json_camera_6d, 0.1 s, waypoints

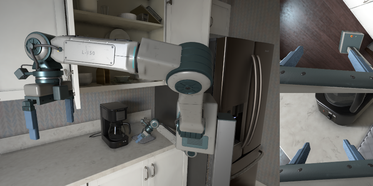R -16 394 1337, -67 70 23, 16 -16 97, 80. L -238 90 437, 1 98 18, 30 -17 94, 110. Camera 712, -1 -98 -17
{"right": {"position": [-0.016, 0.394, 1.337], "rotation": [-0.721, -0.693, 0.008, 0.164, -0.160, 0.973], "gripper": 0.080}, "left": {"position": [-0.238, 0.090, 0.437], "rotation": [-0.953, -0.043, 0.298, 0.301, -0.171, 0.938], "gripper": 0.110}}

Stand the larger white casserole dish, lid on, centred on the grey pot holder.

{"right": {"position": [0.014, 0.398, 1.398], "rotation": [-0.708, -0.692, 0.141, 0.354, -0.175, 0.919], "gripper": 0.080}, "left": {"position": [-0.239, 0.091, 0.437], "rotation": [-0.953, -0.044, 0.298, 0.301, -0.170, 0.938], "gripper": 0.110}}
